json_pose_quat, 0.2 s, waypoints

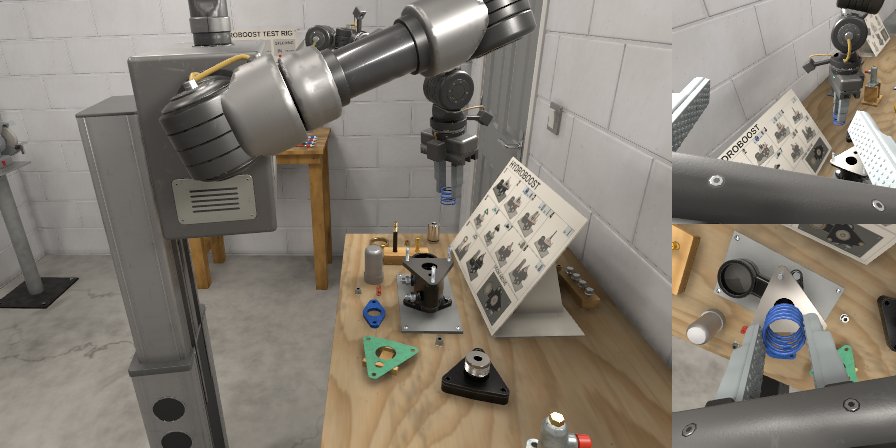R 485 39 289, 10 8 -99, 47 -88 -2, 31. L 444 379 539, 44 -90 -7, -84 -38 -40, 110. Base. Camera 155 -852 630, 9 91 -41, 99 -12 -3
{"right": {"position": [0.485, 0.039, 0.289], "rotation": [0.026, -0.968, -0.244, -0.057], "gripper": 0.031}, "left": {"position": [0.444, 0.379, 0.539], "rotation": [0.237, 0.528, -0.506, 0.640], "gripper": 0.110}, "base": [0.000, 0.000, 0.000]}

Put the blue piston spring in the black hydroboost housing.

{"right": {"position": [0.461, 0.041, 0.245], "rotation": [0.013, -0.958, -0.282, -0.040], "gripper": 0.021}}
